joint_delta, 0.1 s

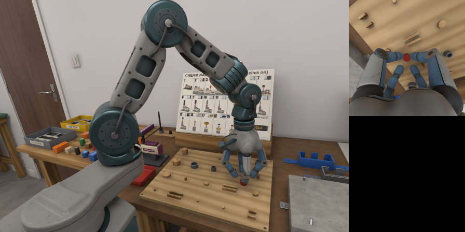R joints 10 44 27 113 0 41 -67, 433 -325 42, -1 0 -100, 98 21 -1, 34, tips 0 -27 157, 26 0 157, 0 26 157, -26 0 157. Torso joints 571. Base. Camera -157 -351 446, 88 36 -31, 35 -93 -11

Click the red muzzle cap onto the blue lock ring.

R498502522504501473500491t500505500i496500500m500495500r505500500 B500500500
